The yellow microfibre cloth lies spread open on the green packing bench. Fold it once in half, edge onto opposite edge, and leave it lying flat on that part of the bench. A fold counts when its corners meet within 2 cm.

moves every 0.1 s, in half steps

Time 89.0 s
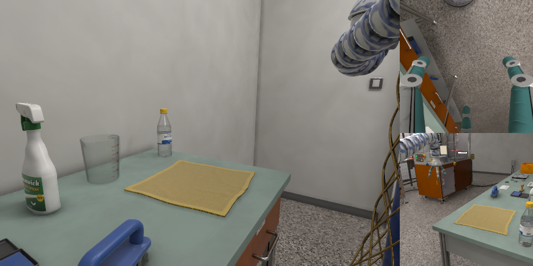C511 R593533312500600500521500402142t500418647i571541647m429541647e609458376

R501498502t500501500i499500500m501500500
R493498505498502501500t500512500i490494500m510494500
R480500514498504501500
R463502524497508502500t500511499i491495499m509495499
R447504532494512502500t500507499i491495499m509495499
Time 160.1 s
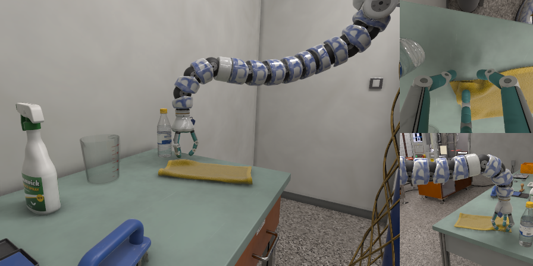C511 R485567481500600499556499417045t500470647i527516647m473514647e549486494

R514452495502538499500e503468505
R512468496500528500500e501476509
R508484497500514500500
hold
hold
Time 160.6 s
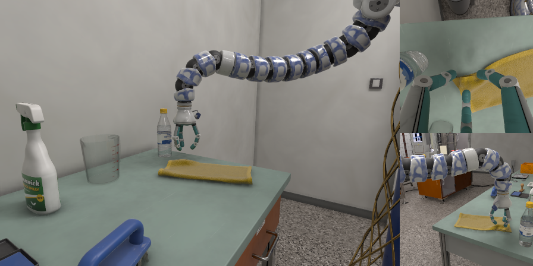C511 R486561480500600500540500408045t500470647i527516647m474515647e551482495

hold
hold
hold
R499500496499512498500e490490507
R495502493497524500500e486486512
R491502491496536498500
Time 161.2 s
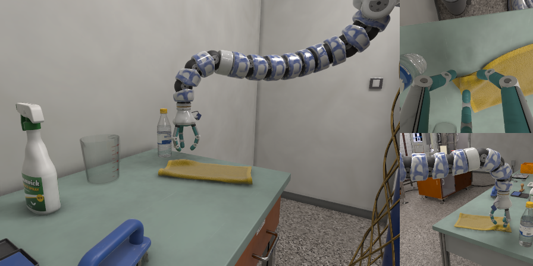C511 R486561479501600499532499405045t500470647i527516647m474515647e550481495

R490500492494542499500
R490498490494546499500e488510496
R493502490494546499500e487494509
R494502492495546496500e484492509
R493502493495546496500e482502503
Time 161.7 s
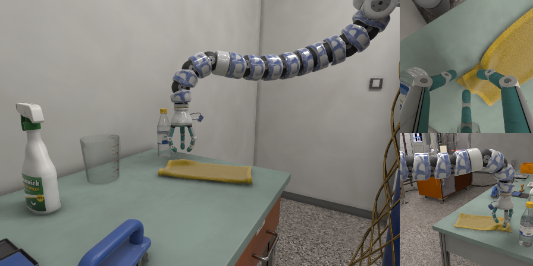C511 R483562478501600494498494400045t500470647i527516647m474515647e547481496

R493502490495546496500e491514494
R494504492495546496500
R495506493497546495500
R497506495497546495500
R495504493495546493500
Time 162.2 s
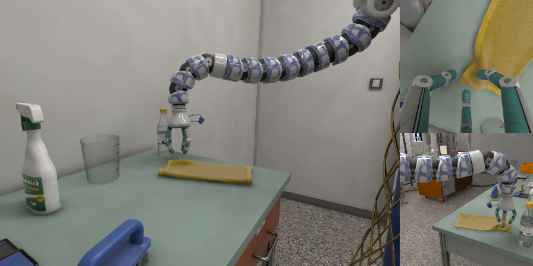C511 R482564476502599490462492408045t500470647i527516647m474515647e545484495

R497506492494546495500
R495506496495546493500
R497510495495544493500
R495510493495540493500
R495516493494536495500
